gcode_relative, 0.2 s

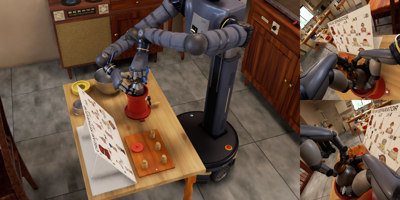R 538 15 164, -66 56 -50, 64 77 0, 60, tips 16 8 124, 24 84 125, 7 82 125, -10 43 56, -22 42 51. L 530 19 213, 0 0 -100, -81 -59 0, 24, tips 15 -27 125, 24 -66 126, 6 -66 126, -10 -40 66, -21 -39 59. Base. Camera 1229 1145 1228, -43 -62 -66, -82 57 0

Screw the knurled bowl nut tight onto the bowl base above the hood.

T1 G91 G1 X0.0 Y0.0 Z0.0 A0.0 B0.0 C0.0 S45.0
T2 G91 G1 X0.2 Y0.0 Z-0.6 A-0.2 B0.1 C-21.6 S8.1
T2 M100 (thumb) 0.6 -5.1 -1.4
T2 M100 (index) -0.8 1.7 -1.1
T2 M100 (middle) 0.0 1.4 -0.9
T2 M100 (ring) 0.0 0.0 -3.0
T2 M100 (little) -0.3 0.0 -3.1
